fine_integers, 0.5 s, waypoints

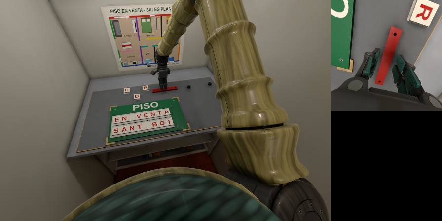R 839 -344 60, -1 0 -100, 97 -22 0, 44. Head -25 48. Camera 122 -34 648, 61 -28 -74, -42 -91 0
83899,-34423,6018,-24560,-19576,95,4375,-4360,8386

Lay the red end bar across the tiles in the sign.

84082,-34833,3321,-24565,-19592,81,4377,-4355,8383
